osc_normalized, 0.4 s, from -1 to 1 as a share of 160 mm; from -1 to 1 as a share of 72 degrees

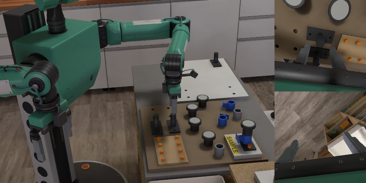R 424 -512 331, 0 0 -100, 0 100 0, 110. L 517 118 119, -1 -1 -100, 52 -86 0, 48. Base. Camera 1037 -1128 942, -42 77 -48, 89 46 -5

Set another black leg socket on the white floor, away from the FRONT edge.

[-0.002, 0.002, 0.002, 0.000, 0.000, 0.000, -1.00, 0.011, 0.003, -0.136, 0.000, 0.000, 0.000, 0.13, 0.000, 0.000, 0.000]
